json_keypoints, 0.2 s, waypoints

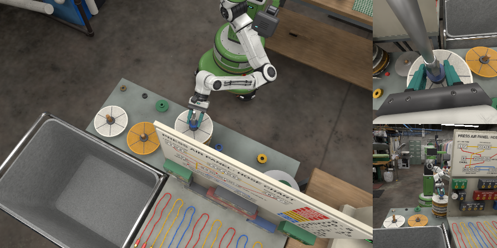R 907 54 262, 78 10 -62, 12 -99 0, 44. Base. Camera 1382 263 1548, -33 -17 -93, -44 90 -1
{"arm": {"points": [813.2, 42.7, 335.9, 903.0, 86.2, 262.0, 911.0, 22.7, 262.0]}, "base": [0.0, 0.0, 0.000]}

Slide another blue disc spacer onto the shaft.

{"arm": {"points": [813.7, 41.9, 311.8, 903.6, 81.3, 237.6, 910.9, 27.7, 237.6]}, "base": [-0.1, 0.0, 0.000]}
